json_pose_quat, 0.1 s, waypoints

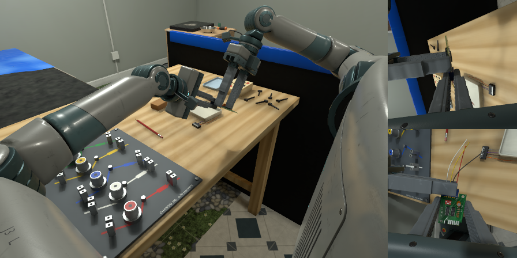R 406 -378 135, 15 51 -85, -23 -81 -53, 49. L 442 -376 133, -22 -82 -53, 14 51 -85, 8. Camera 161 215 467, 43 -72 -55, -86 -50 -1
{"right": {"position": [0.406, -0.378, 0.135], "rotation": [0.275, -0.952, 0.131, -0.040], "gripper": 0.049}, "left": {"position": [0.442, -0.376, 0.133], "rotation": [0.063, -0.115, -0.866, 0.482], "gripper": 0.008}}

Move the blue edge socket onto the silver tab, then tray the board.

{"right": {"position": [0.405, -0.377, 0.135], "rotation": [0.274, -0.952, 0.130, -0.038], "gripper": 0.039}, "left": {"position": [0.454, -0.378, 0.132], "rotation": [0.063, -0.116, -0.868, 0.478], "gripper": 0.000}}
